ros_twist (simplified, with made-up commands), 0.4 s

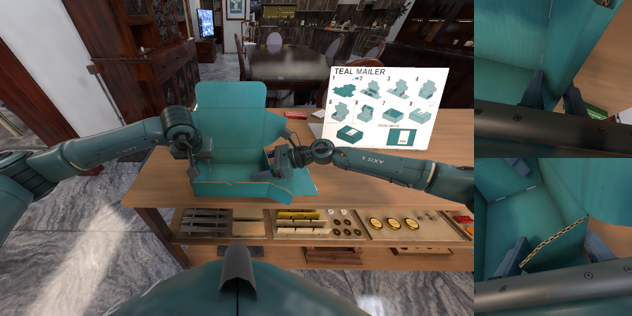R 499 -64 838, 20 85 -48, 98 -21 3, 75. L 495 119 865, 41 -3 -91, 0 100 -3, 30. Base. Head 0 42. Camera 112 0 1225, 75 0 -67, 0 -100 0

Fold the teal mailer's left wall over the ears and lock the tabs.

right_twist: {linear: {x: 0.000, y: 0.000, z: 0.000}, angular: {x: 0.00, y: 0.00, z: 0.00}}
right_gripper: {position: 0.075}
left_twist: {linear: {x: -0.001, y: 0.015, z: 0.006}, angular: {x: 0.06, y: 0.00, z: 0.00}}
left_gripper: {position: 0.008}
cmd_vel: {linear: {x: 0.000, y: 0.000}, angular: {z: -0.002}}
head: {pan: 0.00, tilt: 0.00}
